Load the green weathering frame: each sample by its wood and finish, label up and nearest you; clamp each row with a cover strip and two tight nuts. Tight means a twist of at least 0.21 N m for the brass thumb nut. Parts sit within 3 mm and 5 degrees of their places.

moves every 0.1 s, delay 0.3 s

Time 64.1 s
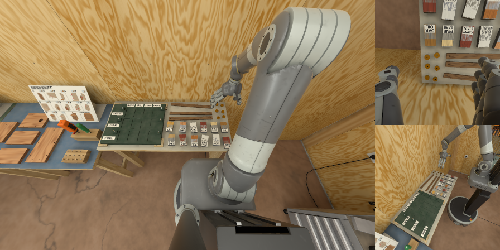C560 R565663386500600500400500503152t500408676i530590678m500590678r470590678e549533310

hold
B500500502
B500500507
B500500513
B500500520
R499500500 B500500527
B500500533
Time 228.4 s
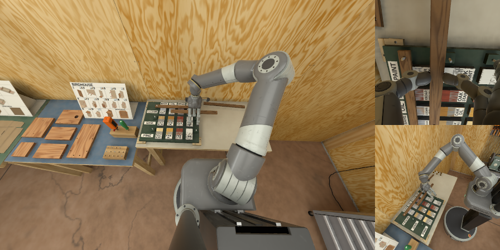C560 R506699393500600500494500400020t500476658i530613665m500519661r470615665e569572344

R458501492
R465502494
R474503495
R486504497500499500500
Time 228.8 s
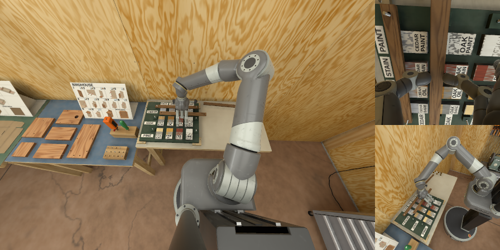C560 R488699390500600500495500400020t500476658i530613665m500519661r470615665e556574348

R495505499
R499503500
R500501500
hold
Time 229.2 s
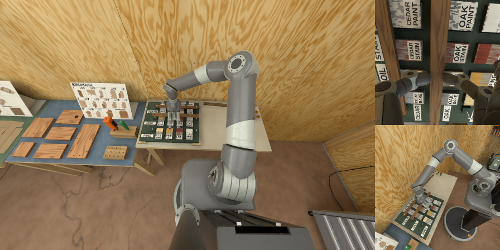C560 R478701388500600500495500400020t500476658i530613665m500519661r470615665e550576350

hold
R500500500
R500502500
R500504500
R501504500
R501504500e502505502
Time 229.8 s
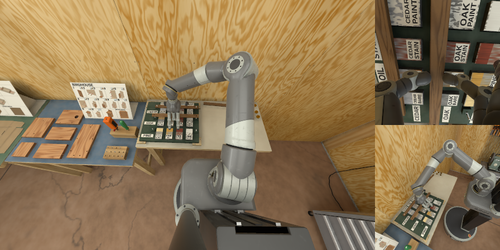C560 R478702388500600500496500400020t500476658i530613665m500519661r470615665e549576350

R500505500
R500505500500501500500
R500505500
R500505500
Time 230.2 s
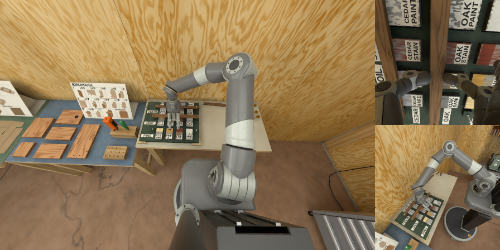C560 R478704388500600500495500400020t500476658i530613665m500519661r470615665e550578351

R500505500
R500504500
R500504499
R500504499
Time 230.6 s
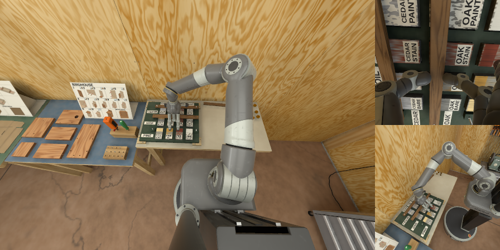C560 R478706388500600500495500400020t500476658i530613665m500519661r470615665e549579352

R500505500
R500504500
R500503500
R500502499
